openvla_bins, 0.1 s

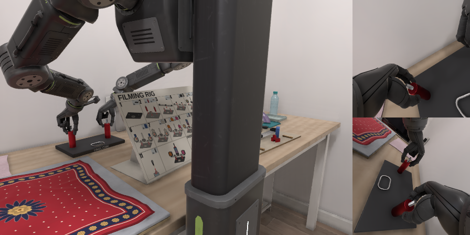R -325 31 1101, 1 97 22, -94 8 -34, 24, tips 12 21 105, 20 58 106, 5 58 105, -8 34 55, -18 33 50. L -434 58 969, 0 98 22, 87 11 -47, 25, tips 13 -20 104, 20 -58 105, 5 -58 106, -8 -34 55, -18 -33 50. Base. Camera 356, 1 -98 -22

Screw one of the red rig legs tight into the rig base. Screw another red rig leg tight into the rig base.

128 128 128 127 121 127 21 128 128 128 128 128 128 128 128 128 128 128 128 128 128 128 128 128 128 128 121 126 61 128 128 128 128 129 128 128 127 128 128 128 128 128 128 128 128 128 128
